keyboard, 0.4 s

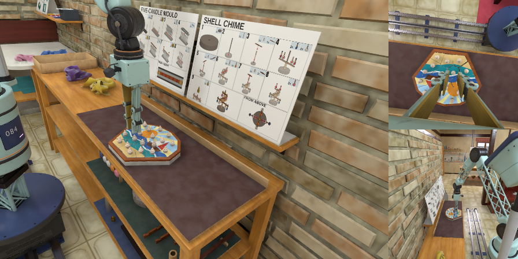R -192 418 776, 1 100 0, -63 1 78, 28. Base. Camera 522, 3 48 88, 100 -7 0

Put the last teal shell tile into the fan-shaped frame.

> d1 r80 s3
